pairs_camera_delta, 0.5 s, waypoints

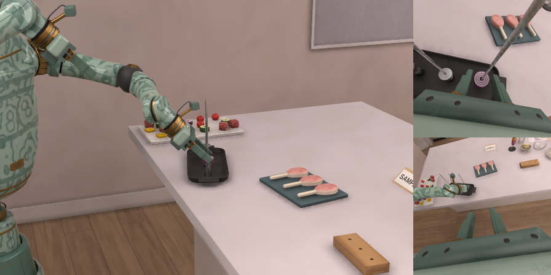R -290 -163 1588, 66 58 48, 38 28 -88, 34. L 3 55 1943, 72 66 24, 3 32 -95, 43. Base. Camera 734, -1 -95 -32

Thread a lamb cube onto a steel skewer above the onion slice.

L: position x=-54 y=-36 z=+9 rotation rx=+0.0 ry=+1.5 rz=+0.5
